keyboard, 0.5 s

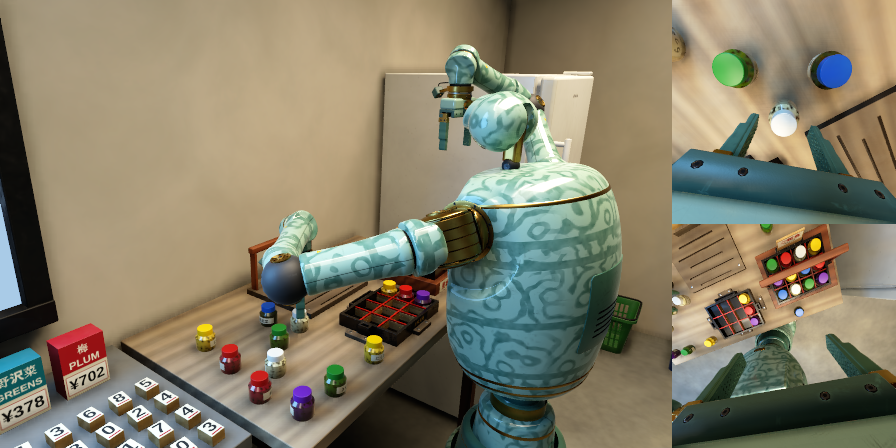R 330 190 1320, 0 100 0, 71 0 70, 110. L -88 576 1098, 0 100 0, -13 0 99, 68. Base. Camera 642, 0 31 95, 100 -1 0

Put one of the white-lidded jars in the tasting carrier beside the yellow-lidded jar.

L> f12 x39
